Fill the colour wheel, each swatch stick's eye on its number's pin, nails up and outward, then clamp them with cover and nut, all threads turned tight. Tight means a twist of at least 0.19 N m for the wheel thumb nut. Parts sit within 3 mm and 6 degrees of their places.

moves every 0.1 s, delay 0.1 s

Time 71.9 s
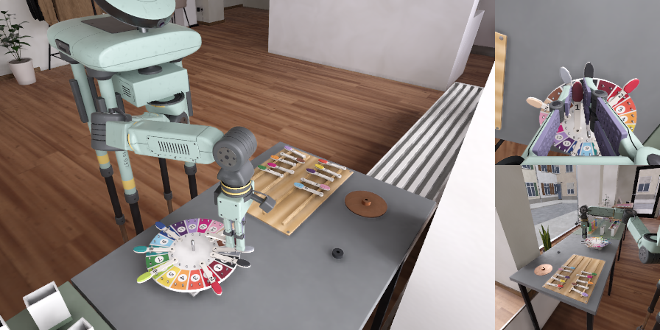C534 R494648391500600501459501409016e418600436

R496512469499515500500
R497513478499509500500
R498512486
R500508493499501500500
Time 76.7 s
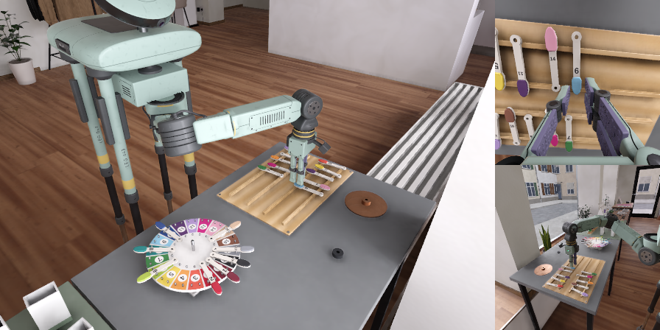C534 R542660473500600499443499418023e458604438

hold
R500501499
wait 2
R500501500
R499503499
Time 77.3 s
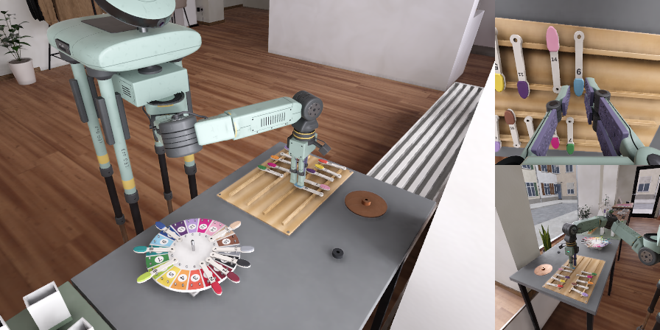C534 R542661473500600500443500418023e459605438

R499506499
R499507499
R500508499501499500500
R500508499
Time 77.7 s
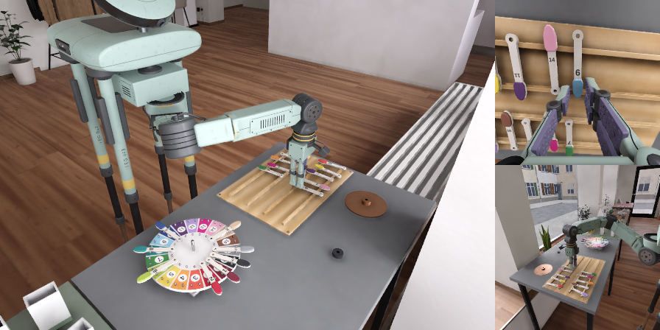C534 R541663473500600500443500418023e458605437

R500506499
R500504500
hold
hold
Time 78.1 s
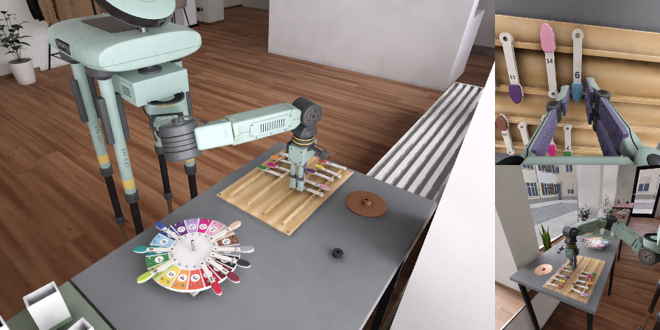C534 R542666472500600501443500418023e458607437

R500500500500500500489
hold
hold
hold
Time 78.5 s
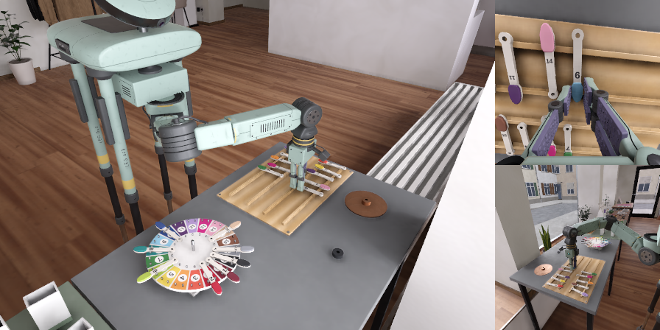C534 R542666472500600500443500418017e458607437

hold
hold
R500498500
R500496500
R499492500
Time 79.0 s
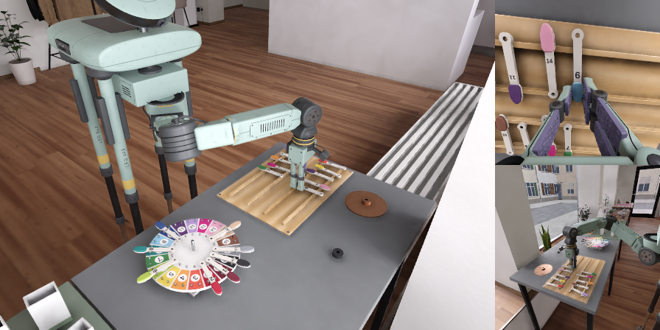C534 R542665472500600501443500418016e458607437

R498489499
R493486496
R486484492
R474484484500499500500
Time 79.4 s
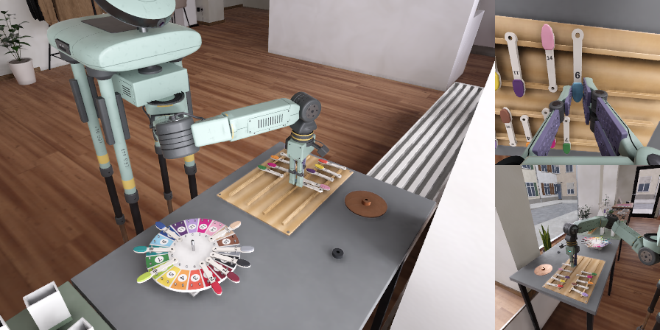C534 R540661471500600500443500418016e457605437

R464486477500498500500
R454489471500497500500
R447492468500496501500
R443494465500495501500e438510495
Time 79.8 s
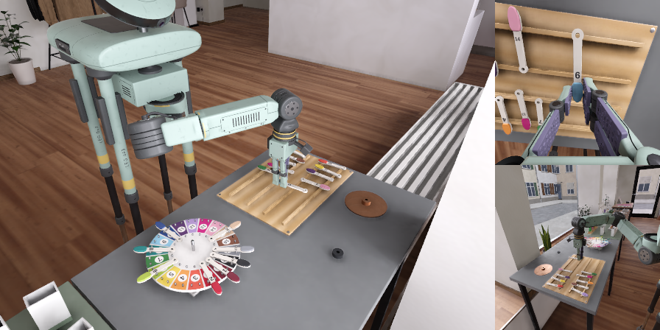C534 R524655462501600500446501416016e441603434

R441495464500495501500e436513499
R439496463500495501500e436516503
R439495463500495501500e438513509
R439495463500495501500
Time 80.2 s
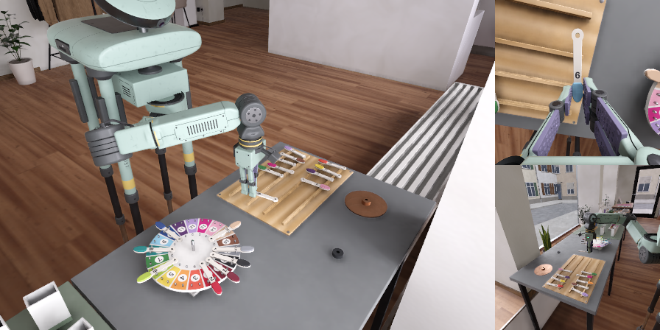C534 R500653447501600500452501412016e414608433

R439495462500495501500e440500523
R440496463500495501500e445497527
R439495462500495501500e448490533
R439495463500495501500e454498531
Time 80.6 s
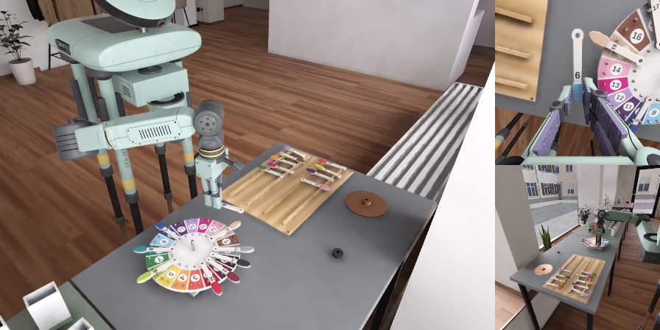C534 R475651432501600500458501409016e390610442

R439495462499496501500e460501529
R443498465499496501500e467497529
R446500466500496501500e473497526
R454504472500497500500
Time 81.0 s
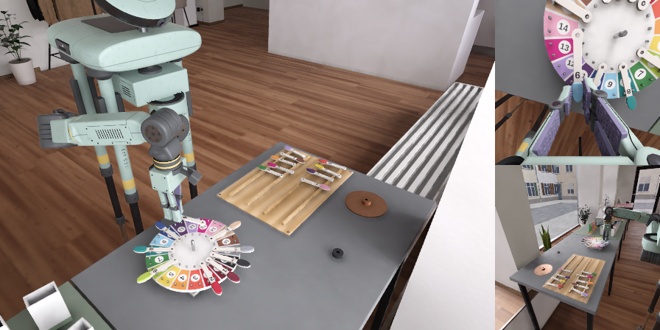C534 R451650417500600500464500407016e373609454

R461508476500498500500
R475510484
R484510490e494499507
R493508495e497491507
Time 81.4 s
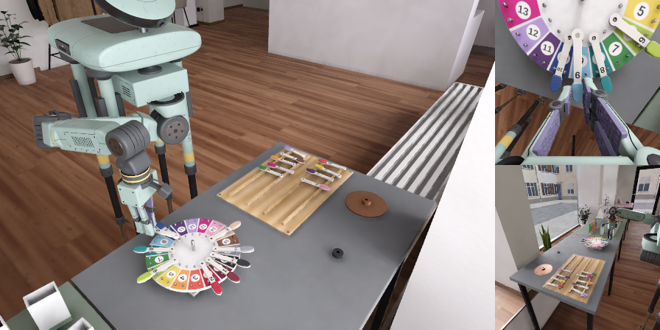C534 R437652408501600501467501406016e366612460

R498505498e499489506
hold
R500501500
hold
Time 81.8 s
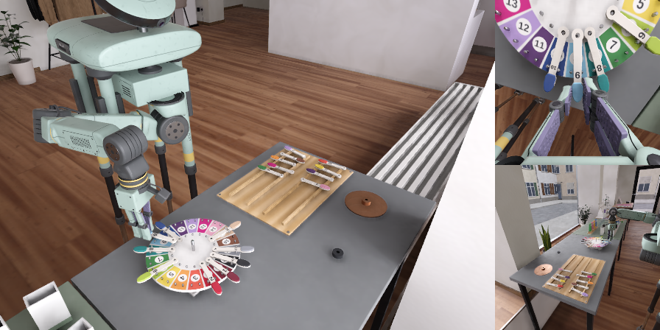C534 R436654407500600500466500406016e365609462

hold
R501501500
R501502500
R501504501
R501505501
R501506501
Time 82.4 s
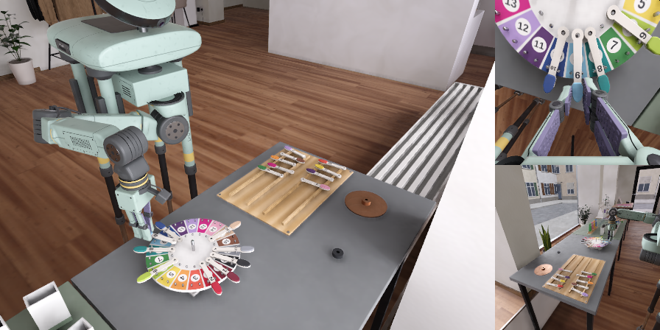C534 R436656408500600500466500406016e365610462

R501506500
R501505500
R500503500500500500510
R500501501500500500506
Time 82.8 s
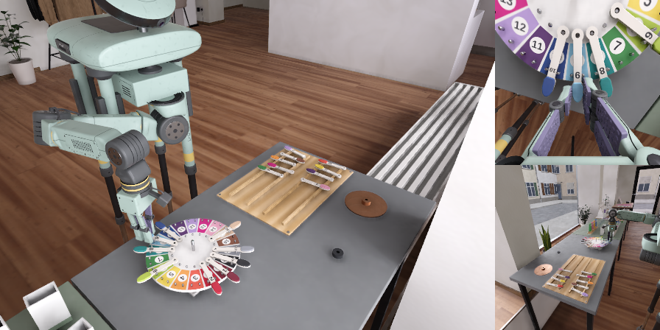C534 R436658408500600500466500406016e365611462

hold
R500500500
hold
hold
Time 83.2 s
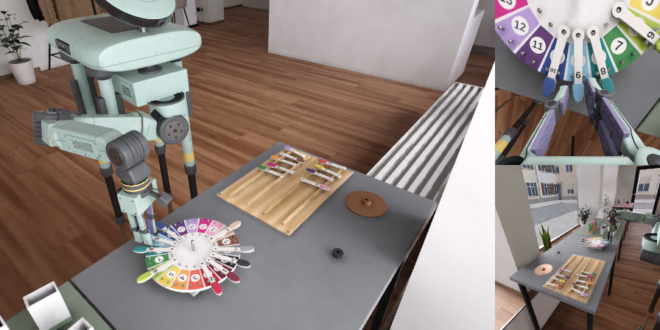C534 R436658408500600500466500406026e365611462

hold
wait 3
R500498500
R500496500
R500493500
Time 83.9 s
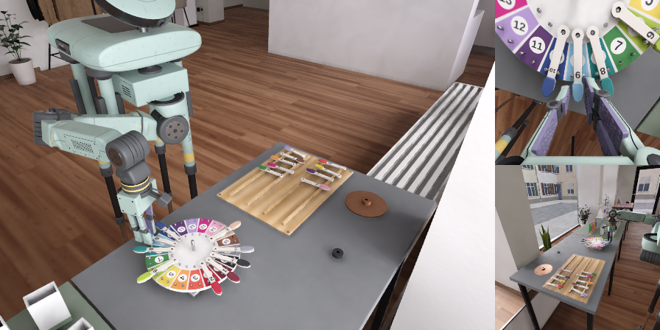C534 R436658408500600500466500406023e365611462

R501490501
R505486505
R510484511500501500500
R518486521
